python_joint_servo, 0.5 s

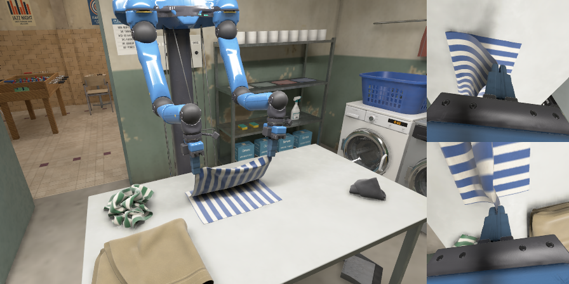R joints -6 22 83 -1 -100 96, 587 -163 1002, 9 0 -100, 100 0 9, 3. L joints -2 25 79 9 -98 -86, 610 167 1013, 11 -16 -98, 99 2 11, 2. Torso joints 837. Base. Camera 1393 -415 1476, -85 35 -39, 39 92 -3
right.servo_j([-0.109, 0.388, 1.443, -0.013, -1.737, 1.673])
right.gripper.move(0.003)
left.servo_j([-0.028, 0.440, 1.387, 0.155, -1.709, -1.497])
left.gripper.move(0.002)
torso.move(0.837)
base.move(0.000, 0.000, 0.000)

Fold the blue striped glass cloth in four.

right.servo_j([-0.107, 0.398, 1.425, -0.012, -1.731, 1.671])
right.gripper.move(0.002)
left.servo_j([-0.029, 0.453, 1.365, 0.154, -1.703, -1.498])
left.gripper.move(0.000)
